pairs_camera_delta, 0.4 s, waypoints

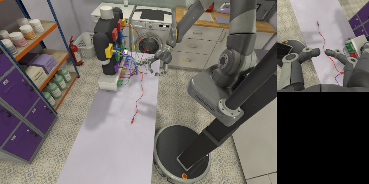R 104 -124 953, -47 83 30, -82 -54 20, 13, tips 0 -20 158, 30 124 157, 0 17 160, -30 122 159. Base. Camera 887, 3 -64 -76

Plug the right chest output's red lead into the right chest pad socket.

position x=-45 y=+153 z=+13 rotation rx=+0.1 ry=-7.8 rz=-10.3 grip=+1 thumb thumb_x=+0 thumb_y=+0 thumb_z=+0 index index_x=+0 index_y=+0 index_z=+0 middle middle_x=+0 middle_y=+1 middle_z=+0 ring ring_x=+0 ring_y=+3 ring_z=-3 | base forward=+0 left=+0 turn_left=+0.0
